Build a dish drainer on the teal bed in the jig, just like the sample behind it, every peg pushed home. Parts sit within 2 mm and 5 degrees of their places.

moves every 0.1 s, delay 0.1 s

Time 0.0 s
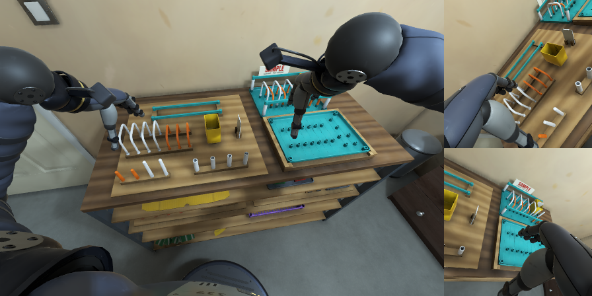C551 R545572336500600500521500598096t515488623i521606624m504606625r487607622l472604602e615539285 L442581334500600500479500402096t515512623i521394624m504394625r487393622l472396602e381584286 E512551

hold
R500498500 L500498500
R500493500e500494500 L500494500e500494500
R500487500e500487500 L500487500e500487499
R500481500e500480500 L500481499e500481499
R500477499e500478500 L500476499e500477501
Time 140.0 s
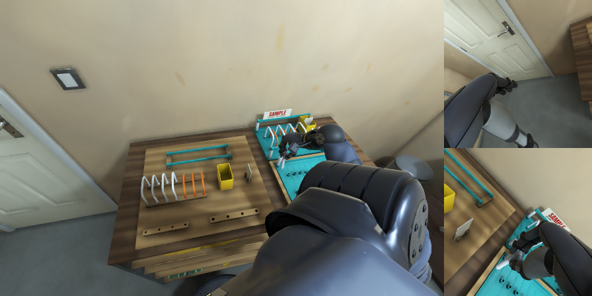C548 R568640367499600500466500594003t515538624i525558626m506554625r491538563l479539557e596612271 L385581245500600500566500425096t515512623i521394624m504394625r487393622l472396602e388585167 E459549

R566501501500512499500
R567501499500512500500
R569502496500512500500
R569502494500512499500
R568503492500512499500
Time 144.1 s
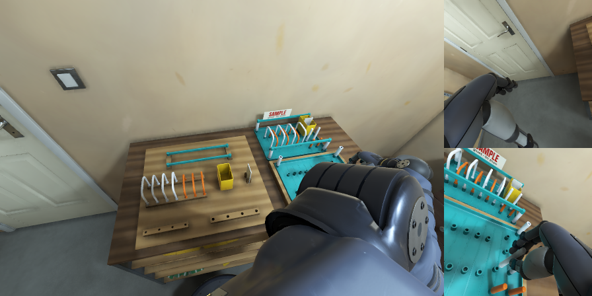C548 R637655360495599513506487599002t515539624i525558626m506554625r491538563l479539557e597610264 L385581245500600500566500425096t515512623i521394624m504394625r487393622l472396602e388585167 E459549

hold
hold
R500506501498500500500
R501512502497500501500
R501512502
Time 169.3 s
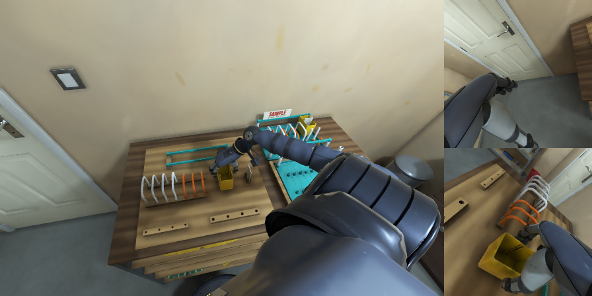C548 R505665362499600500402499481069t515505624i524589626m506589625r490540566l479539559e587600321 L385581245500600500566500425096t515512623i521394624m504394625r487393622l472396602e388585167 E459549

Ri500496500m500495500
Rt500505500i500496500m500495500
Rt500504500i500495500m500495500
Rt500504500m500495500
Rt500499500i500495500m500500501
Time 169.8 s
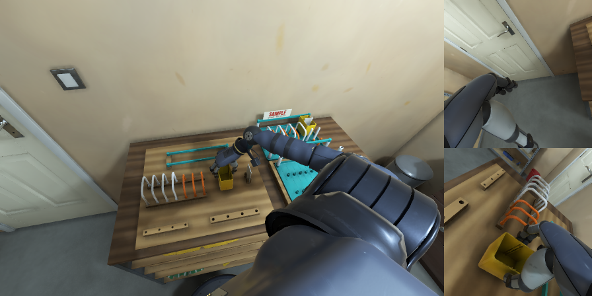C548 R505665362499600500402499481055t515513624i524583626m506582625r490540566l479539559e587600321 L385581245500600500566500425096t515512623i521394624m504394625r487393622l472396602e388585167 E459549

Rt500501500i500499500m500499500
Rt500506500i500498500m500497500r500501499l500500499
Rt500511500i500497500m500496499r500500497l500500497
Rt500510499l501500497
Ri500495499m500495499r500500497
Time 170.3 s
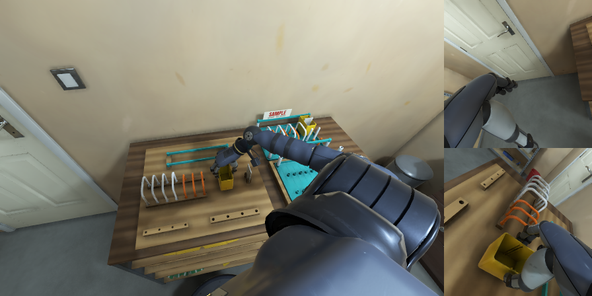C548 R505665362499600500402500481053t515513625i524581626m506581626r490540565l479540558e587600321 L385581245500600500566500425096t515512623i521394624m504394625r487393622l472396602e388585167 E459549

Rr500500497l501501498
Rt501508499l500500498
Rt501509499i499496500r500500497l500500498
Rr500499500
hold
hold
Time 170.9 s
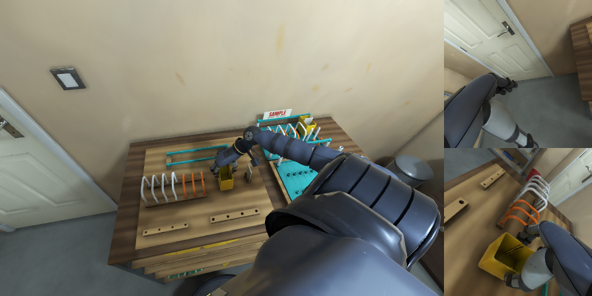C548 R505665362499600500402500481052t515513624i523581625m506580625r491539561l479540554e587600321 L385581245500600500566500425096t515512623i521394624m504394625r487393622l472396602e388585167 E459549

Rr499499501
hold
Rr500499501
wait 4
R500496499
R500491499
R501480500
R502470501500502499500
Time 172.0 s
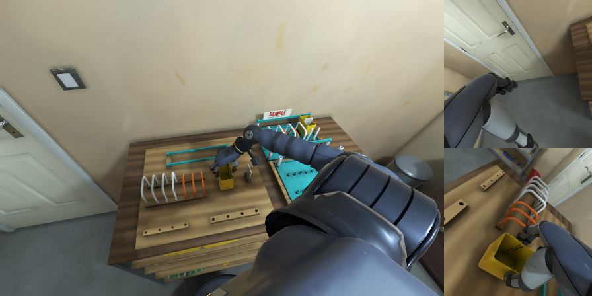C548 R505661362499600500402500481052t515513624i523581625m506580625r490538562l479540554e589598322 L385581245500600500566500425096t515512623i521394624m504394625r487393622l472396602e388585167 E459549

R508463501500506499500
R516462502499510500500
R526465503499517501500e530472488
R533469504500522500500e531482475
R540477505500527500500e528494464
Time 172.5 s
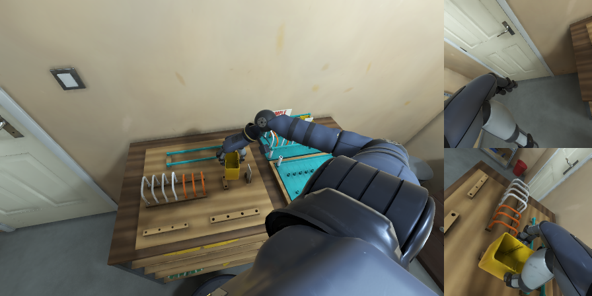C548 R515642364500600500400500505052t515514624i523581625m506580625r490538562l479540554e602585318 L385581245500600500566500425096t515512623i521394624m504394625r487393622l472396602e388585167 E459549

R546485507500531500500e524504455
R550493508500533500500
R551497508500534499500
R551499508499534499500
R551499508499534499500
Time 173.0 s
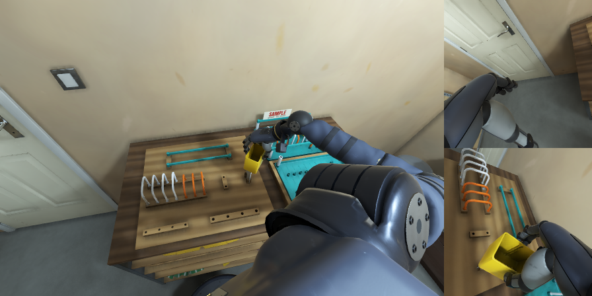C548 R537637367499600501416499555052t515514624i523581625m506580625r490538562l479540554e610588298 L385581245500600500566500425096t515512623i521394624m504394625r487393622l472396602e388585167 E459549

R551500508500534499500
R550500507500534499500
R550500507500534499500
R551500507500535499500
R551500508500535499500
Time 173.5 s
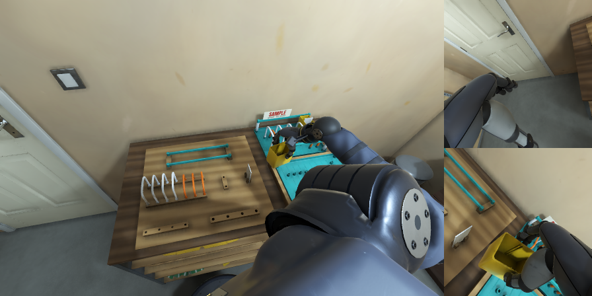C548 R567636372500600500470499595052t515514624i523581625m506580625r490538562l479540554e610596277 L385581245500600500566500425096t515512623i521394624m504394625r487393622l472396602e388585167 E459549

R550500508500534500500
R550500507500534500500
R550500507499534499500
R550500507499534499500
R550501507500534500500e493508510
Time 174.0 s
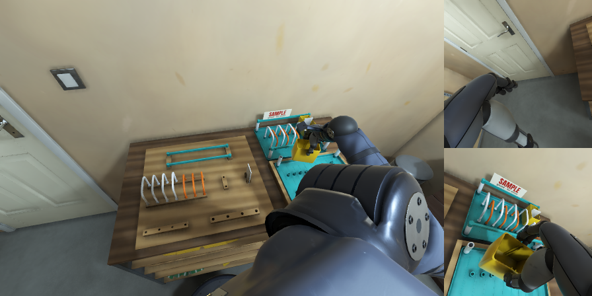C548 R593635376500600500531500595052t515514624i523581625m506580625r490538562l479540554e605603275 L385581245500600500566500425096t515512623i521394624m504394625r487393622l472396602e388585167 E459549

R550501507500534500500e494506514
R550500507499534499500e495505519
R550502507499535499500e495504523
R549504507500535499500e495502526
R548513507500533499500e493501527
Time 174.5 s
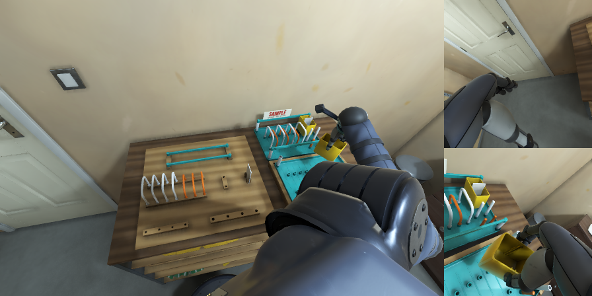C548 R620635380500600501581500559052t515514624i523581625m506580625r490538562l479540554e603604285 L385581245500600500566500425096t515512623i521394624m504394625r487393622l472396602e388585167 E459549

R546525507499531500500e491502528
R538535505499526500500e490503526
R528539503499520499500e490504521
R516532502500512499500
R507521500500506500500
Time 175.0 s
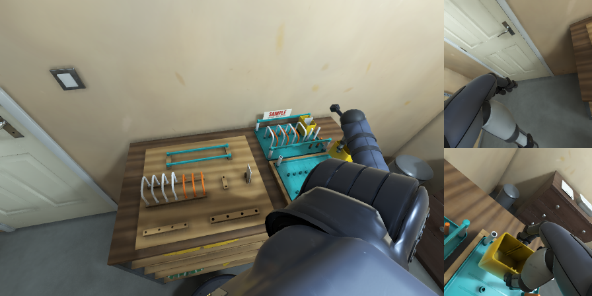C548 R637650382500600500597500522052t515514624i523581625m506580625r490538562l479540554e599605295 L385581245500600500566500425096t515512623i521394624m504394625r487393622l472396602e388585166 E459549

R501510499
hold
hold
R500501500
R500501500
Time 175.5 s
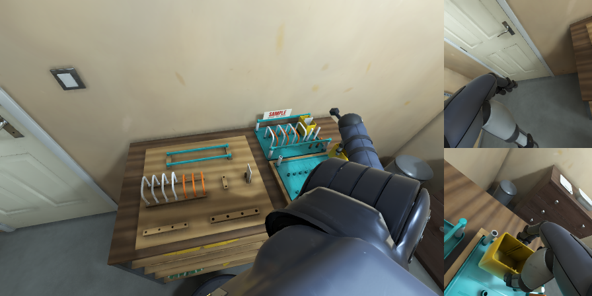C548 R638653382499600500598500519052t515514624i523581625m506580625r490538562l479540554e597606297 L385581245500600500566500425096t515512623i521394624m504394625r487393622l472396602e388585167 E459549

R500503498500500499500
R500505496
R500506496
R500504497
R500505498
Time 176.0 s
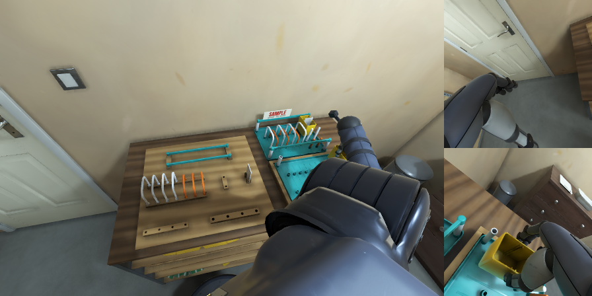C548 R638655381500600500598500519052t515514624i523581625m506580625r490538562l479540554e597607296 L385581245500600500566500425096t515512623i521394624m504394625r487393622l472396602e388585167 E459549

R500506499
R500507500
R500506500
R500506500
R500506500
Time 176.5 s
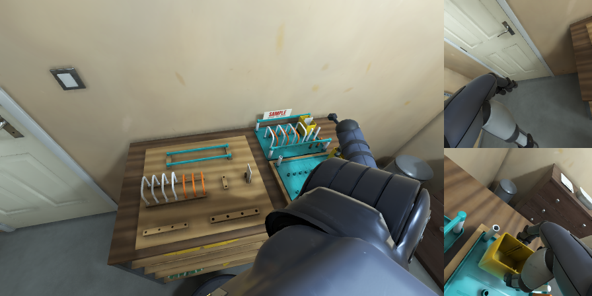C548 R638659381500600500598500519052t515513624i523581625m506580625r490538562l479540554e596608296 L385581245500600500566500425096t515512623i521394624m504394625r487393622l472396602e388585167 E459549

R500505500
R500504500
hold
hold
hold
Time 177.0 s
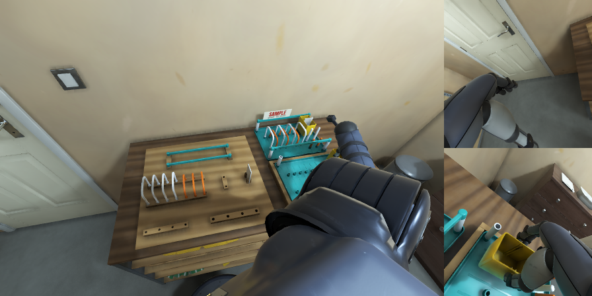C548 R638660381500600501598499519052t515513624i523580625m506580625r490538562l479540554e596608297 L385581245500600500566500425096t515512623i521394624m504394625r487393622l472396602e388585167 E459549

R501503500t500506500i500497500m500497500
Rt500501500i500499500m500499500
Rt500499500i500501500m500501500
Rt500498500i500503500m500503500
R500502500t500497500i500504500m500504500
Rt500495500i500506500m500506500l500500501
Rt500493500i500506500m500506500r500501501l500500502
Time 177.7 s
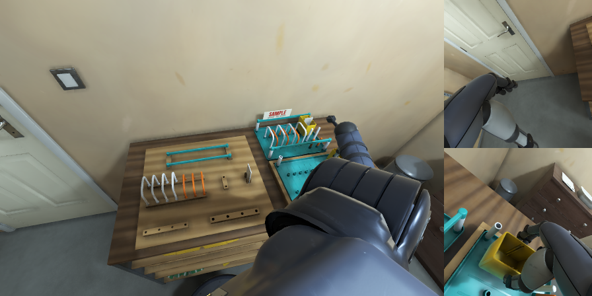C548 R638661381500600500598500519060t515510624i524585626m506585625r490538562l479540554e595608296 L385581245500600500566500425096t515512623i521394624m504394625r487393622l472396602e388585167 E459549

Rm500505500r500502503l500500503
Rt500497500l500500503
Rr500502503
R500497500r500501501l500500502
R500490500r500501501
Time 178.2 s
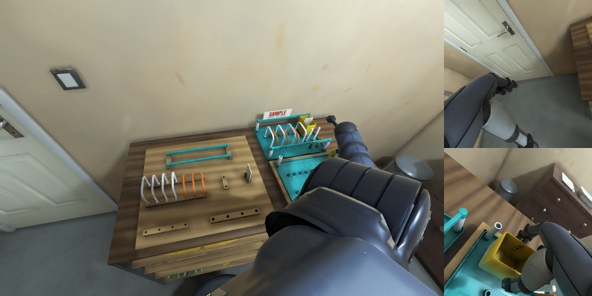C548 R638661381500600500598500519070t515504624i524589626m506589625r490540565l479540558e596608296 L385581245500600500566500425096t515512623i521394624m504394625r487393622l472396602e388585167 E459549

R500483500
R500480500l500499501
R500483500
R500490500
R500497500
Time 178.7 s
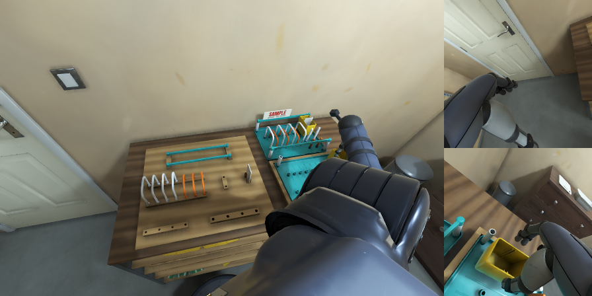C548 R638653381500600501598499519070t515504624i524589626m506589625r490540566l478539559e597607296 L385581245500600500566500425096t515512623i521394624m504394625r487393622l472396602e388585167 E459549

hold
hold
hold
R498494502500497500500t500502500i500499500m500498500
R494488506499493500500t500511500i500490500m500490500
R485488514500483500500t500513500i500489500m500488500e507493498
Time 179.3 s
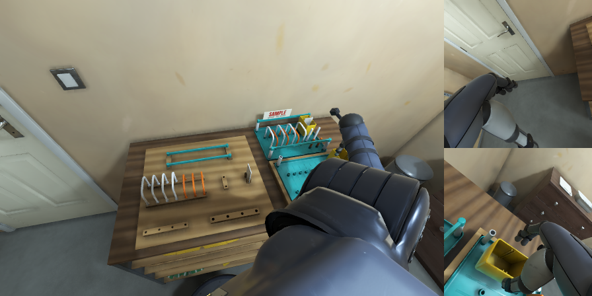C548 R638651382500600500597500522068t515505624i524588626m506588625r490540566l478539560e598607296 L385581245500600500566500425096t515512623i521394624m504394625r487393622l472396602e388585167 E459549

R475493523500472500500t500512500i500489500m500488500e508492497
R465498530500461500500t500510500i500488500m500488500
R458501534500454500500t500509500i500488500m500488500
R456503532500452501500t500509500i500487500m500488500
R455503529500452501500t500509500i500494500m500494500
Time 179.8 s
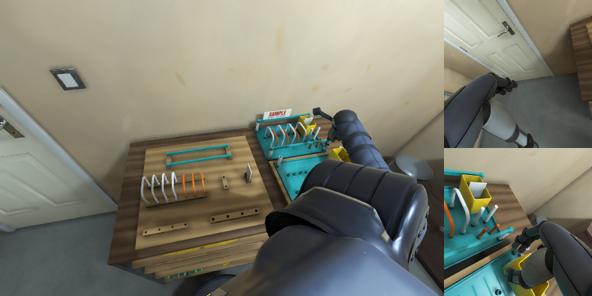C548 R621649396501600499565500576031t515523624i524569626m506569626r490540566l478539560e601603296 L385581245500600500566500425096t515512623i521394624m504394625r487393622l472396602e388585167 E459549

R456503525501453501500t500502500i500499500m500499500
R457504521501455501500t501509498i499494498m500494498r500500499l500500499
R457503517501457501500t500502500i500498500m500498500r499500500l501500500
R457503513501459501500t500507498i500496499m500496498
R458503509500461501500t501517495i499492498m499492497r500500497l500501498
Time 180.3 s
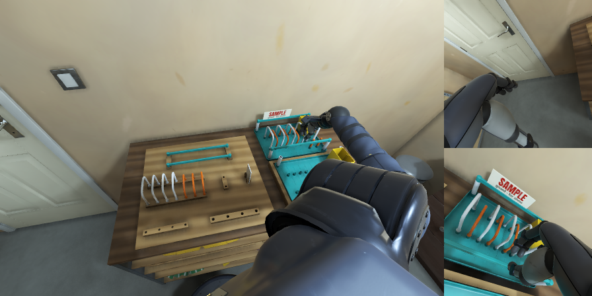C548 R595651408501600500481500598015t515532624i523562625m506561625r490540566l479539559e603595305 L385581245500600500566500425096t515512623i521394624m504394625r487393622l472396602e388585167 E459549

R459503505500462501500t500501500i500499500m500499500r501500500l500501500
R459503500500463501500t501506498i500497499m500497499r500500498l500500499
R459503496500465501500t499490503i501506501m501506502r500500502l500500501
R460503491500467501500i501504501l500500501
R461503487500469501500m500504502
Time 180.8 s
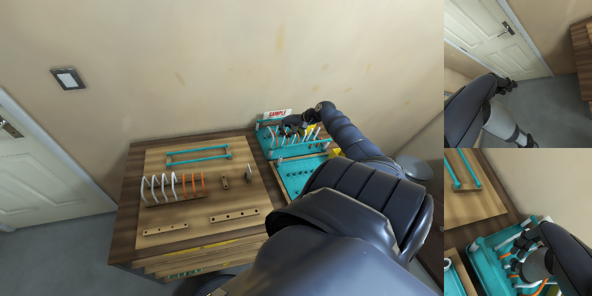C548 R574653407500600500425500566011t515534623i524561625m507561624r490540565l478539559e597595315 L385581245500600500566500425096t515512623i521394624m504394625r487393622l472396602e388585167 E459549

R461503482500470501500
R461503479500472501500
R463503474500474500500
R463503470499476500500
R464504465499477500500
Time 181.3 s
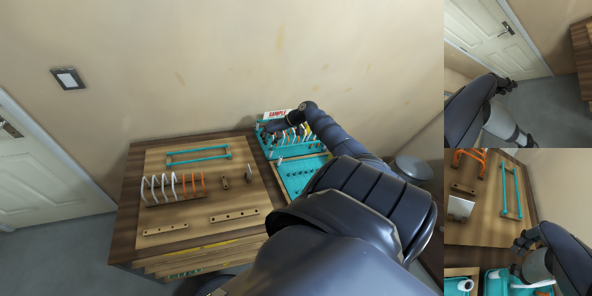C548 R556655397501600501403500525016t515532624i524562625m506562625r490540566l478539559e594597317 L385581245500600500566500425096t515512623i521394624m504394625r487393622l472396602e388585167 E459549

R465503462500479501500e504503492
R466503458500481501500
R467503456499483500500
R472503459499486500500
R478502466499490501500
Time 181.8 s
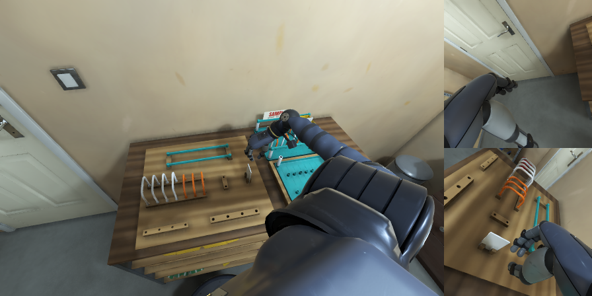C548 R537656375501600500401501489016t515532624i524562625m506562625r490540566l478539559e595599313 L385581245500600500566500425096t515512623i521394624m504394625r487393622l472396602e388585167 E459549

R486502477499494501500
R493501488499497500500
R498500496
hold
hold
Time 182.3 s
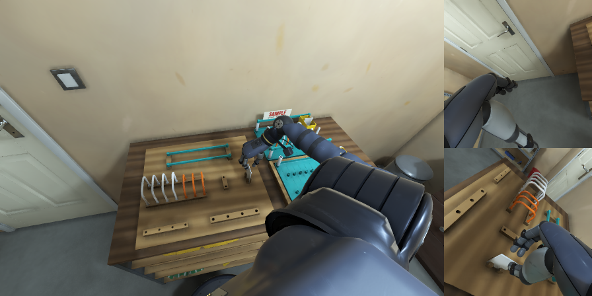C548 R532657367500600500402500481016t515532624i524562625m506562625r490540566l478539559e597600309 L385581245500600500566500425096t515512623i521394624m504394625r487393622l472396602e388585167 E459549

hold
R500507501
R499514501
R499517501501500501500
R500516501
R500510500
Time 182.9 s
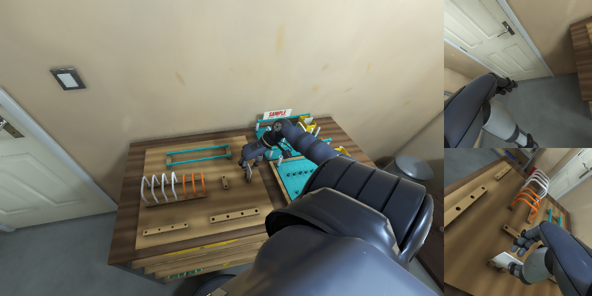C548 R532662367500600500402500481016t515532624i524562625m506562625r490540566l478539559e595602309 L385581245500600500566500425096t515512623i521394624m504394625r487393622l472396602e388585167 E459549

hold
hold
R500500500t500503500i500496500m500496500
Rt500504500i500495500m500495500
Rt500504500i500495500m500495500
Rt500504500i500495500m500495500
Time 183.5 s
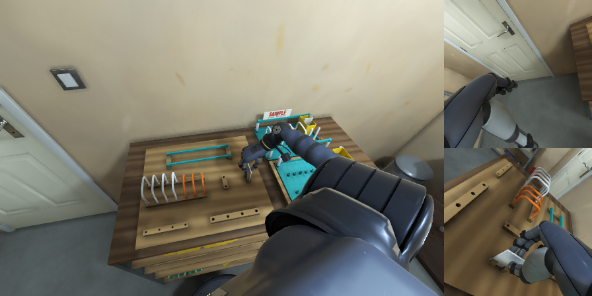C548 R532664367499600500402499481011t515534624i524559625m506559626r490540566l478539559e594603309 L385581245500600500566500425096t515512623i521394624m504394625r487393622l472396602e388585167 E459549

Rt500503500i500495500m500495500
Rt500503500i500494500m500495500
Rt500503501m500495500
Rt500501500m500499499
Rt500504499i499498499m500498499r500500499l501500499
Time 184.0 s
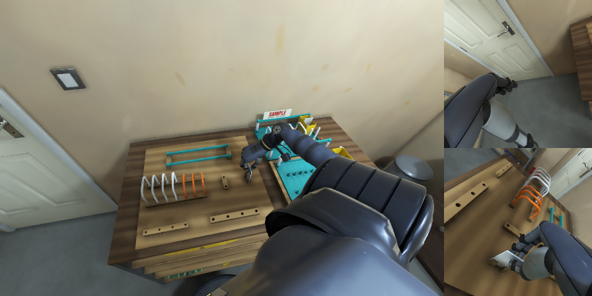C548 R532664367499600500402499481000t515537625i525553626m506553626r490540566l478539559e594603309 L385581245500600500566500425096t515512623i521394624m504394625r487393622l472396602e388585167 E459549

Rt501505498r500500497l501500498
Rt501507498i499497499m500496499l500500497
Rr500500497
hold
Rt500505499r500501498l500501498
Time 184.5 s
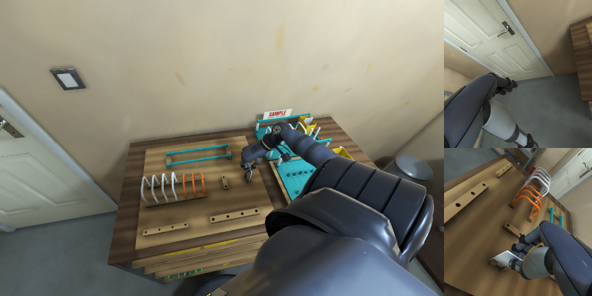C548 R532664367499600500402499481000t515538625i524552626m507552626r490540562l478539557e594603309 L385581245500600500566500425096t515512623i521394624m504394625r487393622l472396602e388585167 E459549

hold
Rr500499500
Rt500505498m500498499r500499500
hold
Rr500499500
hold
Rm499498499
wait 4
R500496500
R500490500
R500479500
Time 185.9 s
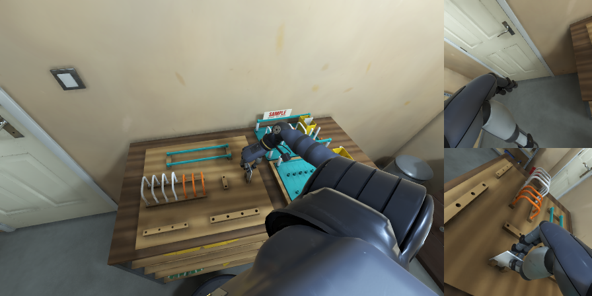C548 R532664367499600500402499481000t515537624i524552626m506552626r490539562l478540555e594603309 L385581245500600500566500425096t515512623i521394624m504394625r487393622l472396602e388585167 E459549

R501469500
R505463500500501500500
R512462501499504500500
R526462504499511501500
R541463506499517502500
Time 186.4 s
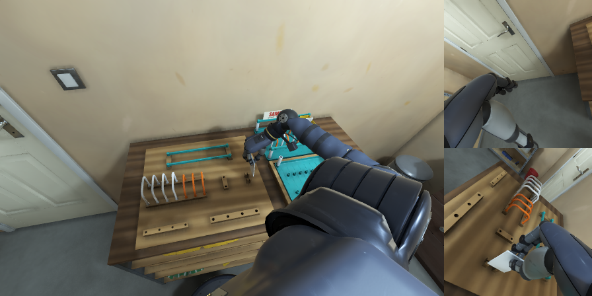C548 R535646368499600500401499486000t515538624i524552626m506552626r490539562l478540555e602596307 L385581245500600500566500425096t515512623i521394624m504394625r487393622l472396602e388585167 E459549

R554470507499522502500
R563479508498526502500
R568489509498528502500
R569496510498528502500
R569500510497528502500
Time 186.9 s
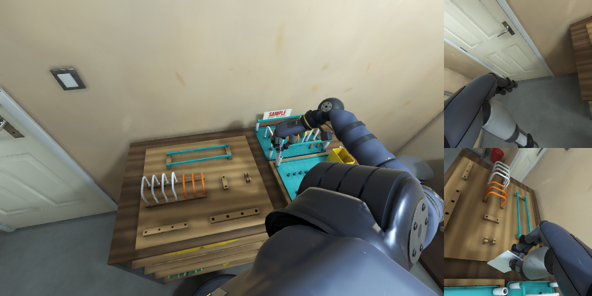C548 R562634372495600499403495525000t515538624i524552626m506552626r490539562l478540555e607595294 L385581245500600500566500425096t515512623i521394624m504394625r487393622l472396602e388585167 E459549

R569501510497528502500
R569501509497529502500
R569500509497529501500
R570500509496528501500e506491499
R569500510496528501500e507488505
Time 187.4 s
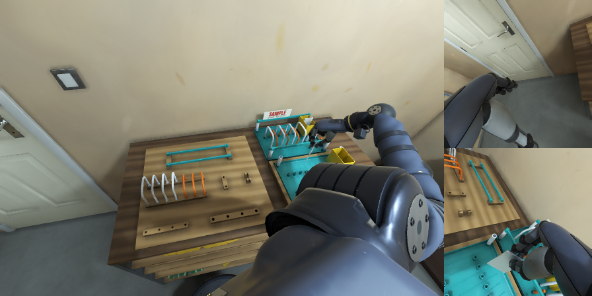C548 R602633377489599498432494573000t515538624i524552626m506552626r490539562l478540555e610594287 L385581245500600500566500425096t515512623i521394624m504394625r487393622l472396602e388585167 E459549

R568501510496528501500e506487509
R566501509496527501500
R558501508497524501500
R546500506497519500500
R530501503498512500500
